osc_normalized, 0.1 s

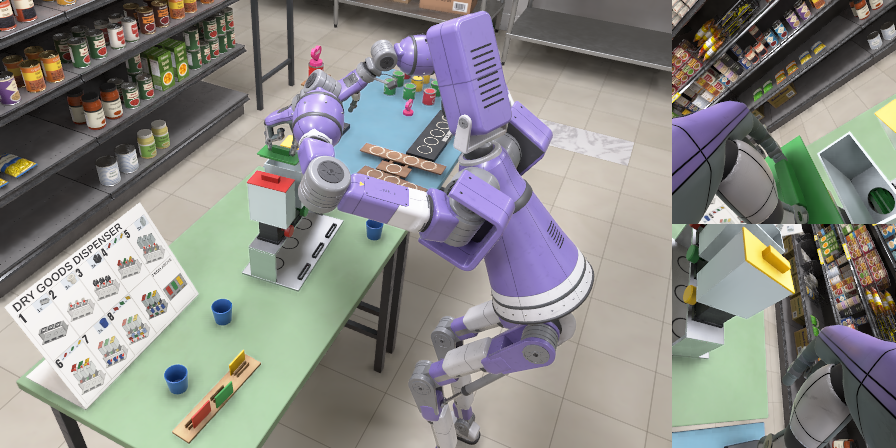R 587 -242 310, 31 -22 -92, 57 82 0, 38, tips 15 10 125, 15 83 126, 6 44 74, -10 40 66. L 580 116 375, 3 10 -99, -99 -13 -4, 29, tips 15 -15 124, 15 -75 125, 7 -44 63, -10 -42 57. Base. Camera -162 1286 1248, 34 -70 -63, -89 -46 3

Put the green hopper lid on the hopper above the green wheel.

[0.000, 0.000, 0.000, 0.000, 0.000, 0.000, 0.20, 0.000, 0.000, 0.000, 0.000, 0.000, 0.000, 0.000, 0.000, 0.000, 0.000, 0.000, 0.000, 0.025, -0.081, -0.040, 0.007, -0.004, -0.009, 0.70, 0.000, 0.000, 0.000, 0.000, 0.000, 0.000, 0.000, 0.000, 0.000, 0.000, 0.000, 0.000, 0.000, 0.000, 0.000]
